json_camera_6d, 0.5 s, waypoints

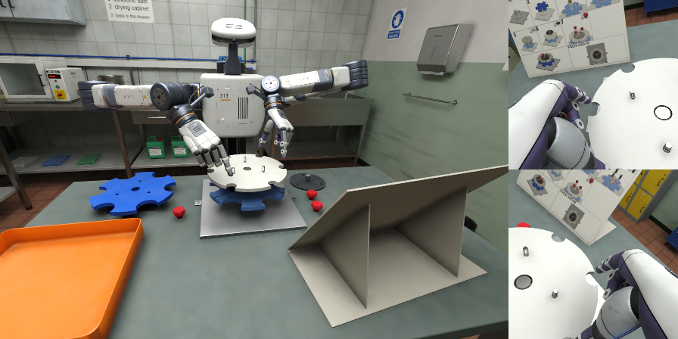R -102 -12 643, 21 78 59, 64 35 -68, 69, tips 15 -11 123, 15 104 124, 6 44 74, -10 41 66, -21 39 59. L 60 -66 767, -27 94 23, -64 -35 68, 69, tips 15 11 123, 15 -103 124, 6 -44 74, -10 -40 66, -21 -39 59. Base. Camera 420, 3 -90 -44
{"right": {"position": [-0.102, -0.012, 0.643], "rotation": [0.737, -0.526, 0.424, 0.641, 0.347, -0.684], "gripper": 0.069, "thumb": [0.015, -0.011, 0.123], "index": [0.015, 0.104, 0.124], "middle": [0.006, 0.044, 0.074], "ring": [-0.010, 0.041, 0.066], "little": [-0.021, 0.039, 0.059]}, "left": {"position": [0.060, -0.066, 0.767], "rotation": [-0.721, -0.036, -0.692, -0.640, -0.349, 0.684], "gripper": 0.069, "thumb": [0.015, 0.011, 0.123], "index": [0.015, -0.103, 0.124], "middle": [0.006, -0.044, 0.074], "ring": [-0.010, -0.040, 0.066], "little": [-0.021, -0.039, 0.059]}, "base": [0.000, 0.000, 0.000]}

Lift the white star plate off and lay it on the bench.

{"right": {"position": [-0.103, 0.023, 0.660], "rotation": [0.737, -0.527, 0.424, 0.641, 0.346, -0.685], "gripper": 0.069, "thumb": [0.015, -0.011, 0.123], "index": [0.014, 0.104, 0.125], "middle": [0.006, 0.044, 0.074], "ring": [-0.010, 0.041, 0.066], "little": [-0.021, 0.039, 0.060]}, "left": {"position": [0.059, -0.031, 0.784], "rotation": [-0.719, -0.031, -0.694, -0.643, -0.347, 0.682], "gripper": 0.070, "thumb": [0.015, 0.011, 0.123], "index": [0.016, -0.104, 0.124], "middle": [0.006, -0.044, 0.075], "ring": [-0.010, -0.040, 0.065], "little": [-0.021, -0.039, 0.059]}, "base": [0.000, 0.000, 0.000]}
